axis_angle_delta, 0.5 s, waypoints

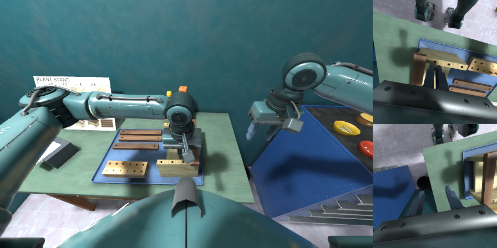R 368 -236 245, 0 1 -100, 2 100 1, 50. L 342 11 172, 1 -1 -100, 3 100 -1, 6. Base. Head 0 45. Camera 111 0 560, 71 0 -71, 0 -100 0

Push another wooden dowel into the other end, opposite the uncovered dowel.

right position: 0.0 0.0 0.0
left position: -0.1 0.0 -1.9; gripper: 0.0
base: 0.0 0.0 0.0
